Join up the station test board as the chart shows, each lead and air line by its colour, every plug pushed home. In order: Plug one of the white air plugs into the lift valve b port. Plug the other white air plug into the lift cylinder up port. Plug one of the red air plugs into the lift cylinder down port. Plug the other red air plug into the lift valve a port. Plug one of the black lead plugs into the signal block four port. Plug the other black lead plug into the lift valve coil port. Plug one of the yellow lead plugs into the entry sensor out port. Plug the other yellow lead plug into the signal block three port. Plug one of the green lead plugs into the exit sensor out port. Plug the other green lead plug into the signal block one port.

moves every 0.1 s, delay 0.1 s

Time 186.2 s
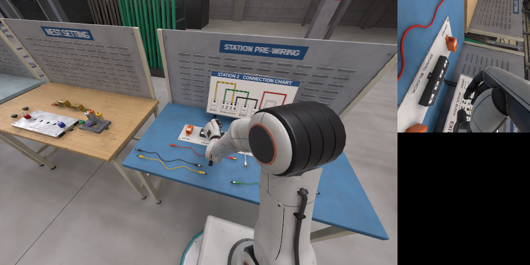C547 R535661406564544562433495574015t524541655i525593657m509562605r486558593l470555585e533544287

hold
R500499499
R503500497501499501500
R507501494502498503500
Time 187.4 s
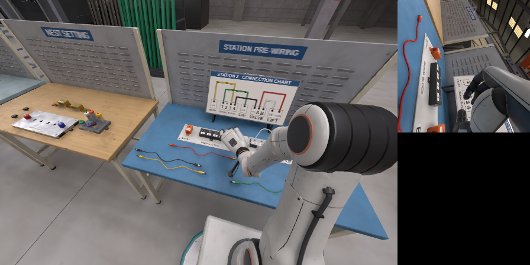C546 R549665394526563574435455561015t524541655i525593657m509562605r486558593l470555585e549543287

R530507482493490529500
R531508482490489529500
R530508483488486526500
R530508484486482523500
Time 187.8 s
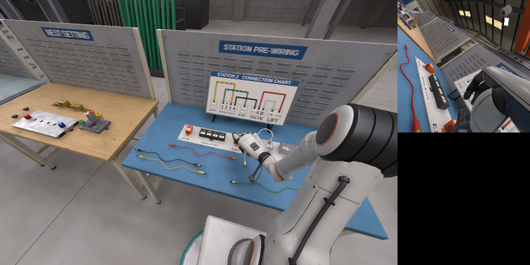C546 R559669386486573567448437558015t524541655i525593657m509562605r486558593l470555585e566547290

R528508486485480517500
R525507487484478511500
R520506490483478505500
R516507494482478500500
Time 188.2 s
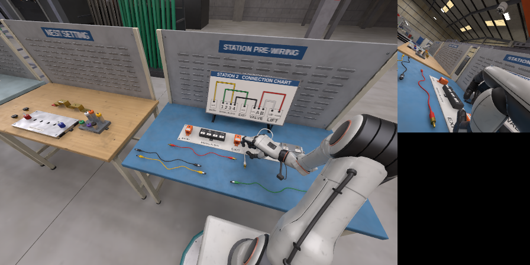C546 R568673378452578540445437556015t524541655i525593657m509562605r486558593l470555585e582557294

R510510498481477495500
R505513502481477492500
R500515504481477489500
R497516505480478486500
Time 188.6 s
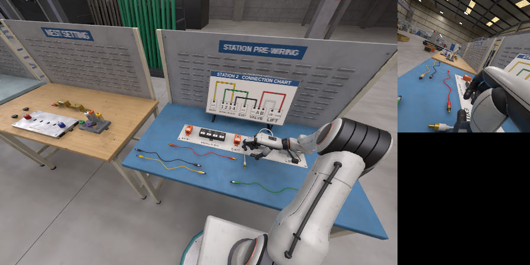C546 R572679376451587499423457548015t524541655i525593657m509562605r486558593l470555585e586567303

R495517506479479482500
R494517506480480480500
R494513505485485482500
R496508502491492488500
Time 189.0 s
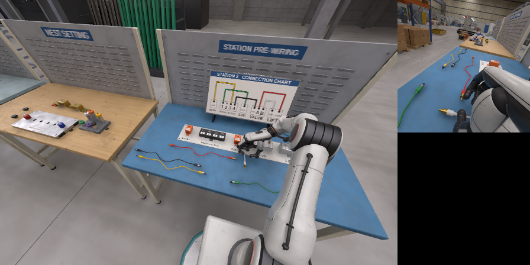C547 R572686376479589460405491530015t524541655i525593657m509562605r486558593l470555585e579579317

R498503500497496494500
hold
hold
hold
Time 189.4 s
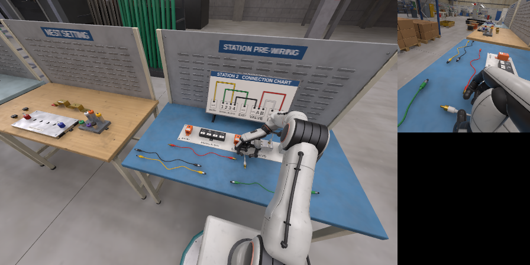C547 R572688376489588454403500525015t524541655i525593657m509562605r486558593l470555585e576582321

R499503493
R498509486500499500500
R497515480501497500500
R496519479502497500500
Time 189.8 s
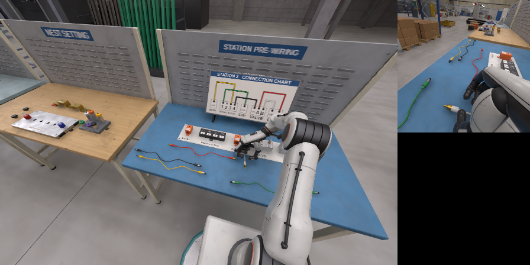C547 R571691372489588454403500524015t524541655i525593657m509562605r486558593l470555585e575580320

R497518485501498500500
R499514494
R500507499
hold
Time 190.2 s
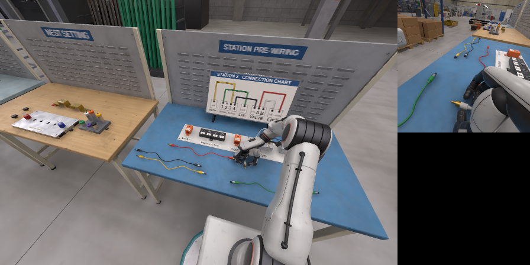C547 R570698368490589455402500521015t524541655i525592656m509562605r486558593l470555585e576580320

hold
Rt500502500i500497500
Rt500504500i500495500
Rt500504500
Rt500503500i501495500
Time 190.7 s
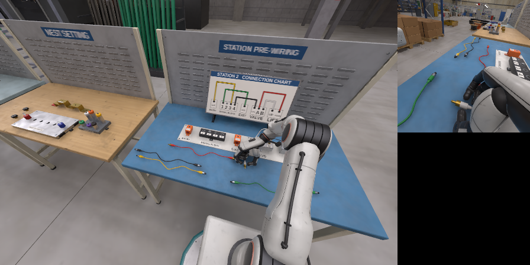C547 R570698368490589455402500521012t525543654i525590656m509562605r486558593l470555585e576580320

Ri501495500
Rt499502500i500495500
Rt499503500i500495500
Rt499503500i500495500
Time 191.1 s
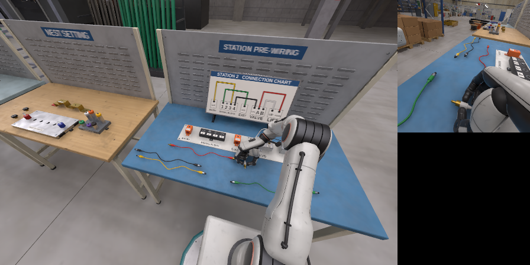C547 R570698368490589455402500521005t525546654i526584657m509562605r486558593l470555585e576580320

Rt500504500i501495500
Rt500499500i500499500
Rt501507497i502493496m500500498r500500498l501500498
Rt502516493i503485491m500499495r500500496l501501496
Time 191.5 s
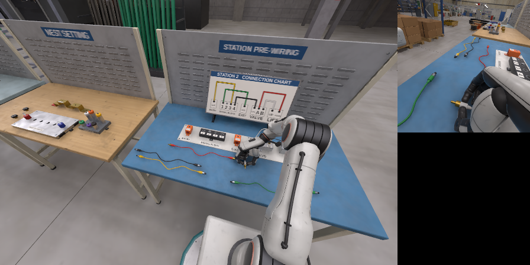C547 R570698368490589455402500521001t525548655i526580657m509562605r486558593l470555585e576580320

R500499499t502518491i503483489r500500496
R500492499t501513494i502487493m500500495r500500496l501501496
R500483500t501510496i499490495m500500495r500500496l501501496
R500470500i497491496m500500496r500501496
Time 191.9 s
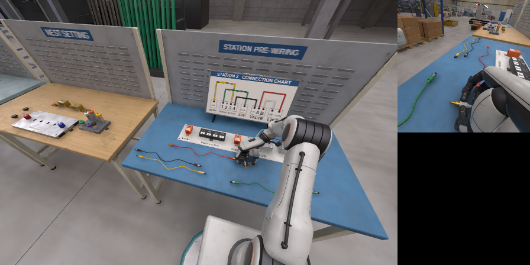C547 R570697368490589455402500521000t525550654i530578656m509561600r486557589l470556580e576580320

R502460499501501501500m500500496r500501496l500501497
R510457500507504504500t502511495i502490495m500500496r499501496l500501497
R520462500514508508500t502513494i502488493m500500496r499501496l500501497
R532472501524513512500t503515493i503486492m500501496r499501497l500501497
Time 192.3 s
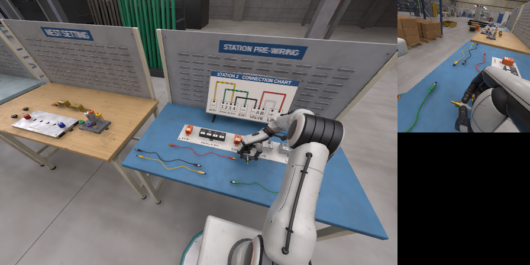C547 R572682368488591460403497523000t524550654i526578656m509562594r486558583l470558576e575571314

R539485502531517513500t503518491i503484490r500502498
R544490502535520509500t504520490i504482489m500502498r500502498l500501498
R544491502536522503500t503522489i502479487
R542491503534522496500i502479487
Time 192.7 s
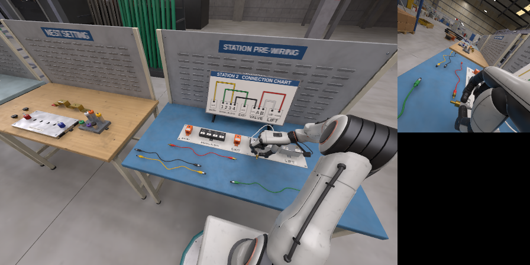C547 R586674372469595506412469537000t525551654i528579657m509563590r486560580l469559573e584561298

R541492505532521490500t504522488
R539492507528520485500
R538492508524519480500
R537492509520517476500
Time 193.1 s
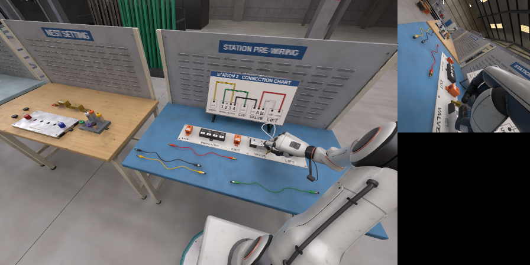C546 R605670378490582557421459545000t524551655i526578657m509564589r486561579l469560572e586554285

R538493510517516473500
R538493511513514470500
R536494512508512471500
R533500517505510475500
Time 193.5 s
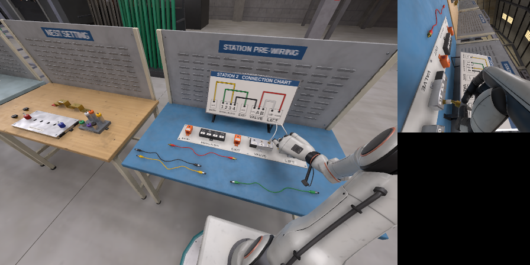C546 R624665383532560573420477555000t524551655i526578657m509564589r486561579l469560572e582550281

R529508521502507482500
R523515525501504490500
R517517525501502496500
R511516521
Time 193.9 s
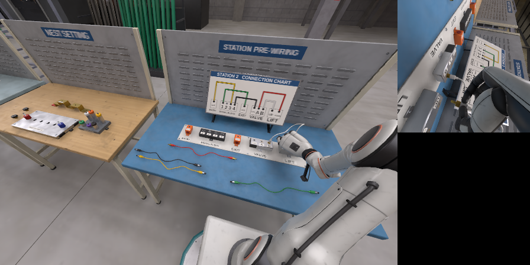C546 R638667392554546571422495562000t524551655i526578657m509564589r486561579l469560572e584553286

R507511513500501499500
R503506506t503523488i504477486
hold
Rt503522489i504479487r499501499
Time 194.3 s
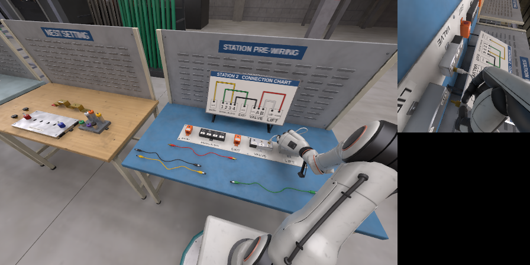C546 R642673398555545570423496563000t524551655i527578657m509564589r486561579l469560572e588559291

Rt503518491i503482489m500501498l500500499
Rt502514493i502486492m500501497r500502498l500501499
Rt502512495i503488494m500501499r500501499l500500499
R499499500m500500501l501500500
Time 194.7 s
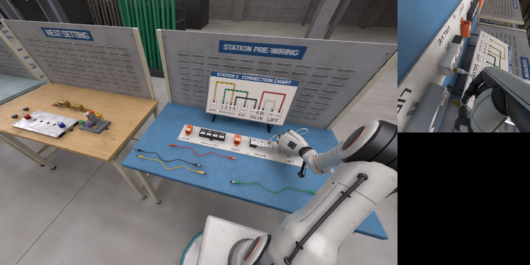C546 R642673399555545570423496563000t524550655i526578657m509565587r485562578l468560571e588559291

hold
hold
hold
hold
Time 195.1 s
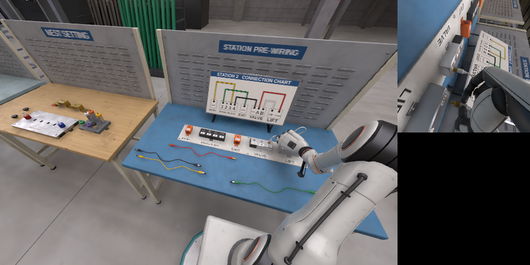C546 R642673399555545570423496563000t524550655i528578658m509565588r486562578l468560571e588559291

R498501495
R497503493
R498504494
R499504498
R499504499
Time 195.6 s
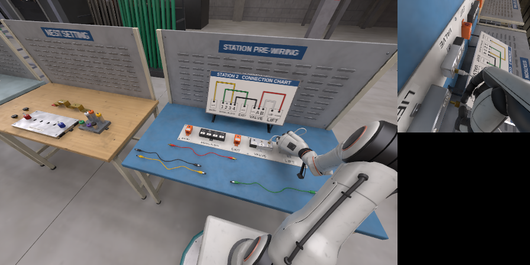C546 R641674397555545570423496563000t524550655i528578658m509565588r486562578l468560571e588559291

R499502499
R500501500
R500501502
R500501502
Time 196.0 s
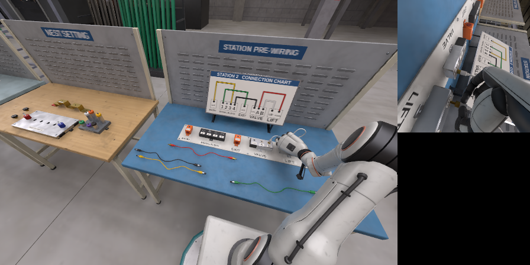C546 R641675397555545570423496563000t524550655i528578658m509565588r486562578l468560571e589560292

R500501502t502515493i501486492m500499501r500500501l501499501
R499502499t502517491i501484490
R499502497t503519490i502482489
R499502497t503522489i502479487
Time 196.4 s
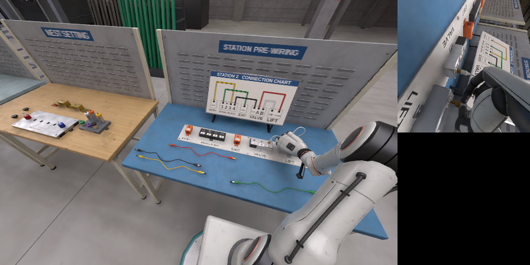C546 R641676398555545570423497563000t524550655i528578658m509564589r486562579l469559572e589560292

Rt504524487i504477485
Rt504525486i505476484
R499502498
hold
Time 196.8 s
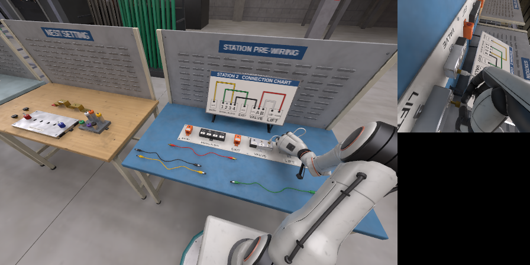C546 R641676398555545570423496563000t523551655i527578658m509564589r486562579l469559572e589560292

hold
hold
R499497499
R499493499
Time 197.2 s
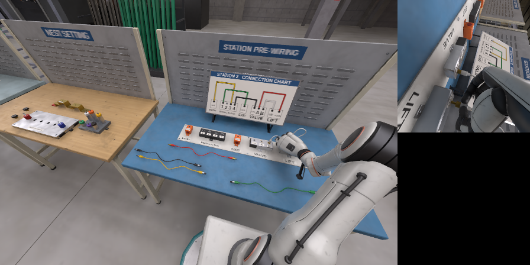C546 R641676398555545570423496563000t523551655i526578658m509564589r486562579l469559572e589560292

R500493499t504523488i504477486
Rt503519491i503481489m500501498r499500499l500501499
Rt503515493i502485491r499501498
Rt503513494i502487493
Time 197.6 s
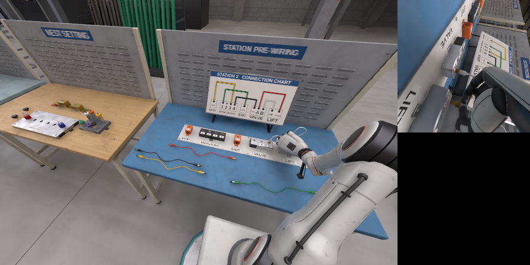C546 R641674397555545570423497563000t523551656i527578658m509564588r485562579l468560571e588559291

Rr500500499
Rm500500501r500499501l501499501
hold
hold
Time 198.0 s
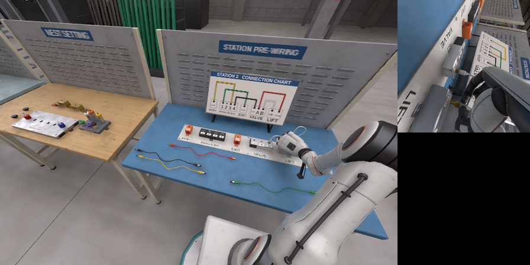C546 R641674397555545570423497563000t524550656i528578658m509565588r485561579l468560571e588559291

hold
R503497500502504503500t501509496i500491495
R508495501504511506500t500502499i500498499
R516492502507520511500t500499500i500501500
R524489504511528515500t501498500i501502500
